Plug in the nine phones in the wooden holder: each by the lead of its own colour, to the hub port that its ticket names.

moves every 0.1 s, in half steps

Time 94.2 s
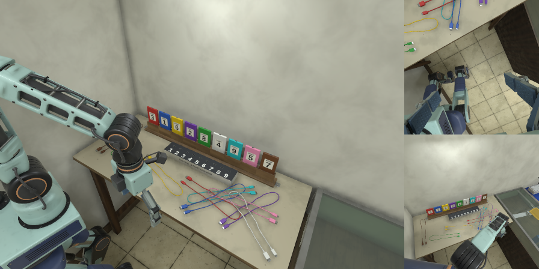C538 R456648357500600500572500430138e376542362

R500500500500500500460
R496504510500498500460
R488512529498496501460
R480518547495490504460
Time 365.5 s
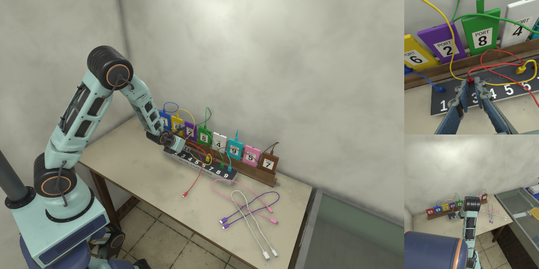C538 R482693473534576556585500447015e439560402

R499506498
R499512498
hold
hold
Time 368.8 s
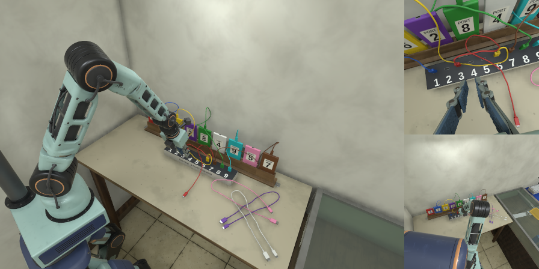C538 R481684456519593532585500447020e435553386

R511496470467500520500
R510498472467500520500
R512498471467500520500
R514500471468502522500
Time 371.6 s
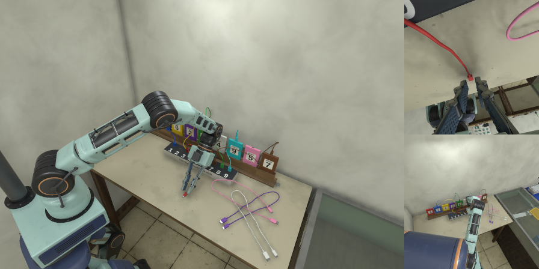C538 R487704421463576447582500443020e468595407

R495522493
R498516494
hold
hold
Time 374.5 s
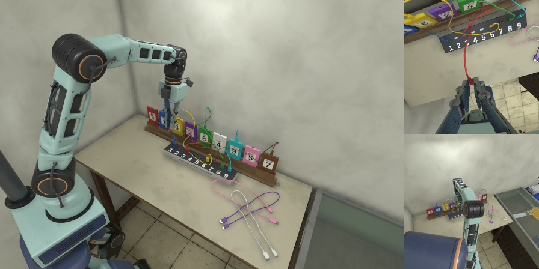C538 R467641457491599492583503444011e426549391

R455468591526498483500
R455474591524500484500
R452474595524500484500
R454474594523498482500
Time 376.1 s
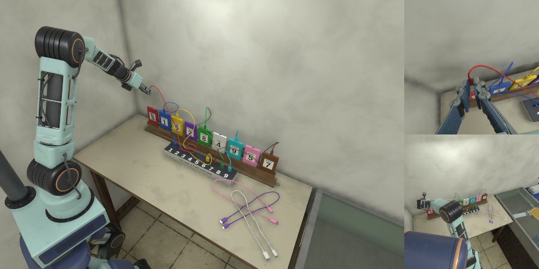C538 R431648528536573558585500447011e406551412

R501578502
R504558499
R504538499
R504520499
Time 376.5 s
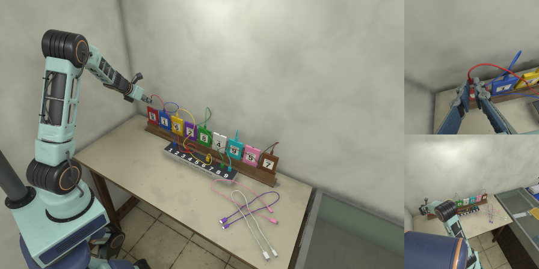C538 R431661529537571560585500448011e405554419

hold
hold
hold
hold
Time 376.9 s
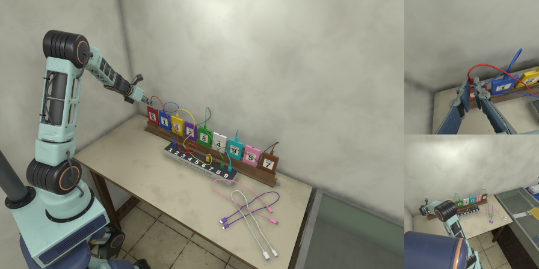C538 R431662528537572559585500448011e406555420

R499506498502500499500
R499514496
R499516496502500499500
R499512498
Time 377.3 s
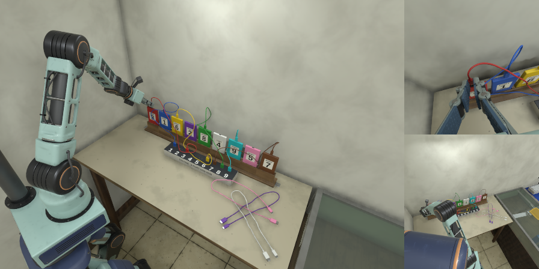C538 R431665528537571560585500448011e405555421

R500512500
R500512500
R500510500
hold
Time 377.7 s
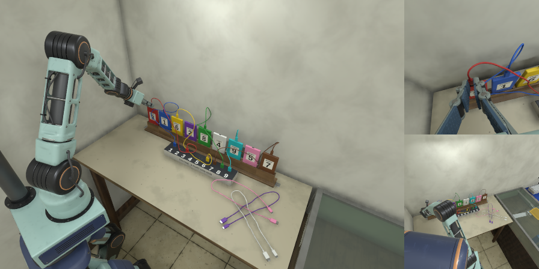C538 R431666528537570561585500447011e405556422

hold
R499512498
R499516498
R500522500
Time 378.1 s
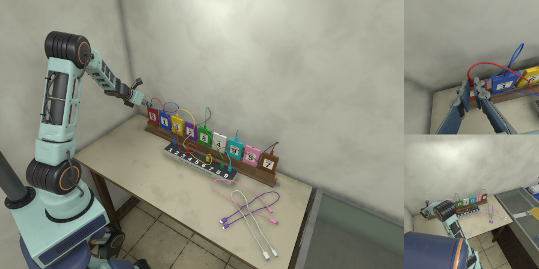C538 R431666528538570561585500447011e405556422

R500528500
R499526498
R499522498
hold
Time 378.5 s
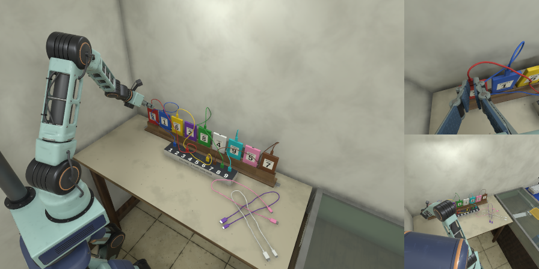C538 R431667528538569562585500447011e406557423

R499520498
R500514500
R500506500
R500500500
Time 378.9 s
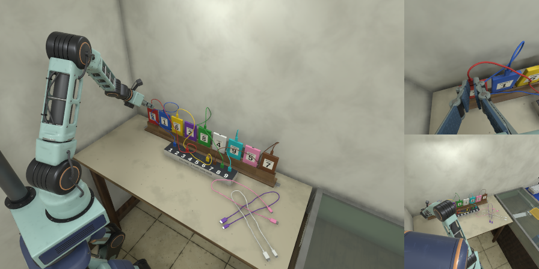C538 R431667528537570561585500447011e406556423

R500496500
R503496501
hold
hold
hold
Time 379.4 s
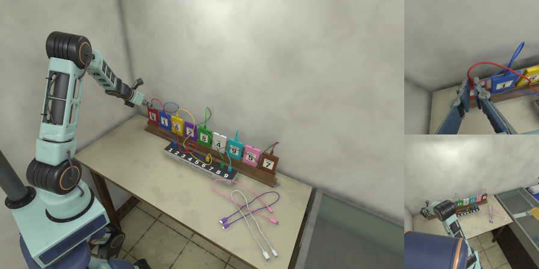C538 R431667528537571560585500447011e406556422

R500498500502500499510
R500498500502500499508
R499498498500500500500
hold
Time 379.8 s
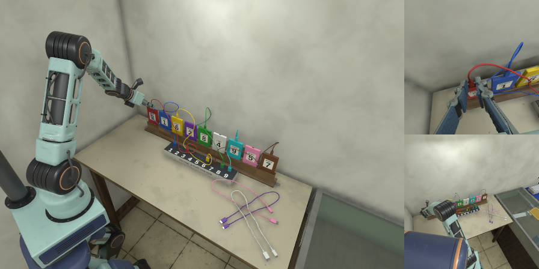C538 R431667528537570561585500447019e406556422

hold
hold
hold
R495492493
R489480483
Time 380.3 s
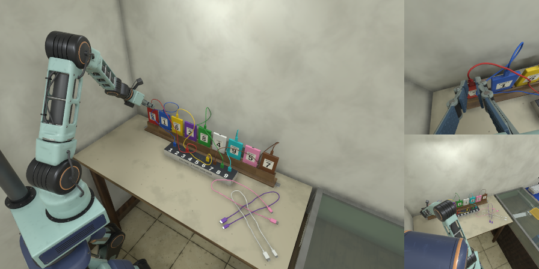C538 R430666527537571560585500447019e405555421

R480466471
R476456462
R471446454
R467444451
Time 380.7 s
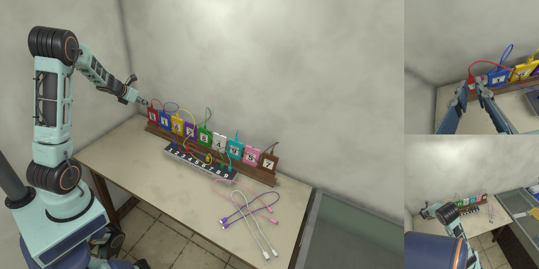C538 R426657519537570561585501448019e401549410

R471448454
R476458462
R483470473
R489480483
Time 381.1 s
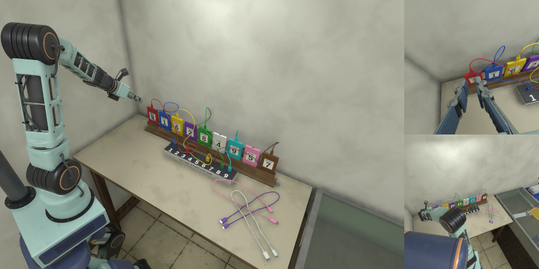C538 R420647511537570561585501448019e397544398

R496490491
hold
hold
hold
B500499500
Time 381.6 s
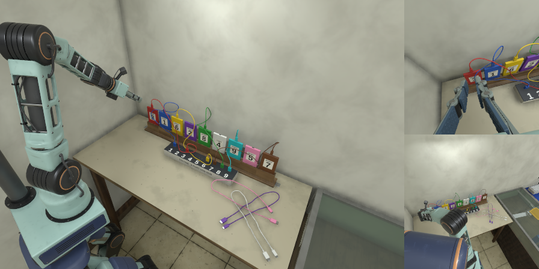C538 R420646510537570561585501447019e396544396

B501495500
R500500500 B502490500
B504485500
B505481500
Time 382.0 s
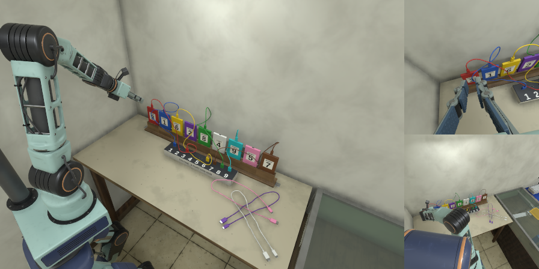C538 R423646508537570561585500447019e400544394

B505477500
B506472500
B507469500
B507467500
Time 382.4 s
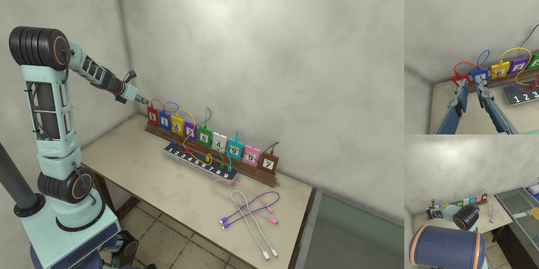C538 R433646501537570561585501447019e410544388

B508465500
B508463500
B508463499
B508463499
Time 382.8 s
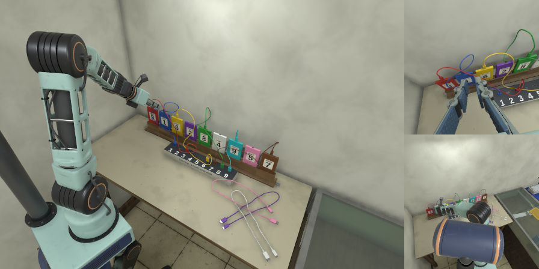C538 R447646493537570561585501447019e424544380

B508464500
B508466500
B507469500
B507471500
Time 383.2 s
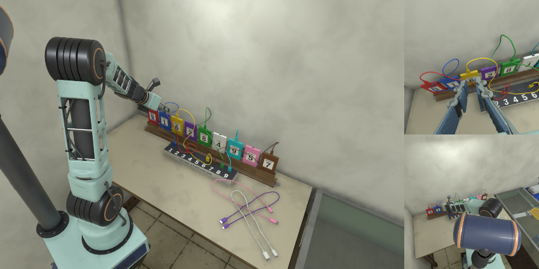C538 R460646485537570561585501447019e437544371

B506474500
B505479500
B503484500
B502488500
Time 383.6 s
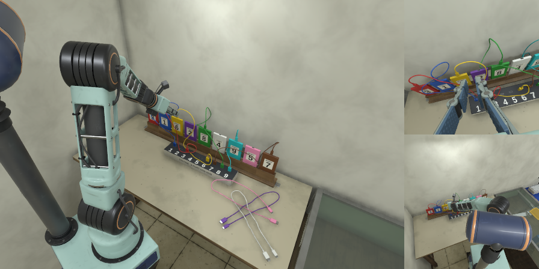C538 R468646480537570561585501447019e445544366

B502493500
hold
hold
hold
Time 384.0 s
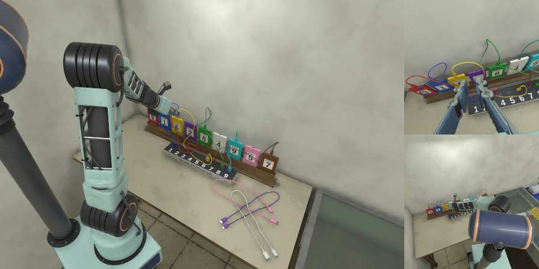C538 R470646479537570561585501447019e447544365

hold
hold
R514508488497500499500
R533516474495498498500
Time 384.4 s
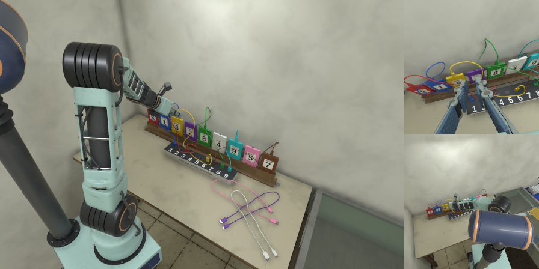C538 R472647477537571560585499447019e447544365

R553522459488494498500
R563528449481488497500
R570532444474484493500
R571532441468482491500
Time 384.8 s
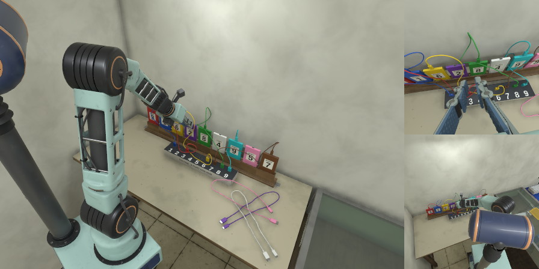C538 R486653466535578552589489457019e449543362

R567530447467480492500
R560528452465478494500
R557526455466476496500
R554524457469476497500
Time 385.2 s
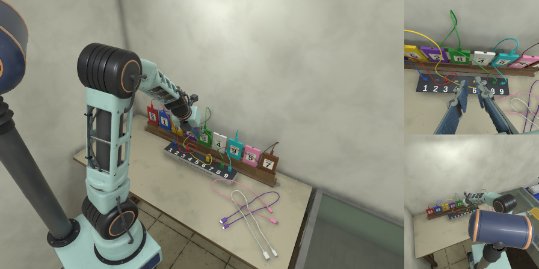C538 R500658456531587538594477476019e455544362

R551522460469476497500
R552522462467476498500
R552522462468476500500
R551522460470474501500
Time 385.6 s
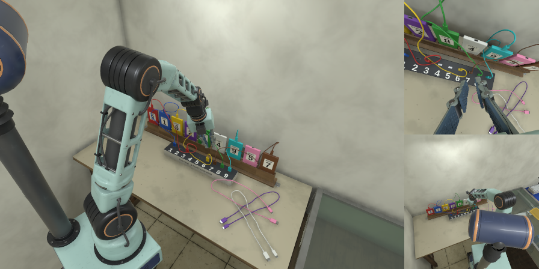C538 R511663448526594522596473499019e464547365

R551522460470474501500e551518510
R553524461471474503500
R555524461472474505500
R555524459472474505500
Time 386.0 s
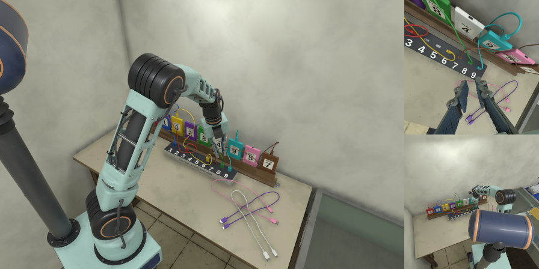C538 R523668439520598506595479524019e476551368

R558526457473476507500
R561528454473476509500
R568534449473474509500
R571540446476474510500
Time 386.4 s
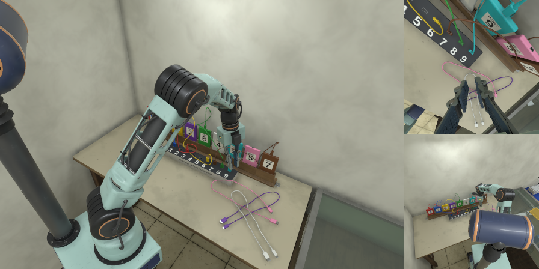C538 R537675429514598489589492546019e488559371

R562550451481480507500
R549554461487486505500
R527550476493492503500
R511542491
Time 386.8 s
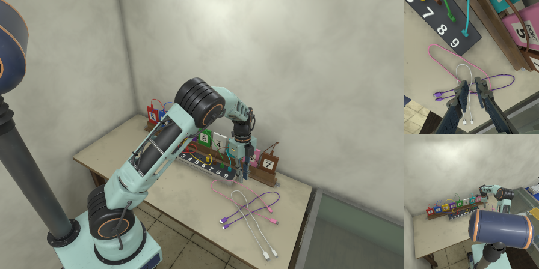C538 R546686422511598482584500554019e498567373

R503524497
hold
hold
hold
hold
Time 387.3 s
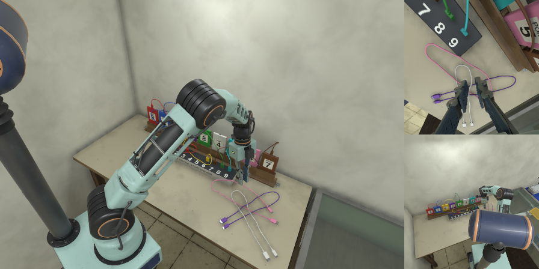C538 R546688422512598482584500554019e499568374

R501522497
R503544492
R506560489498500501500
R506562489
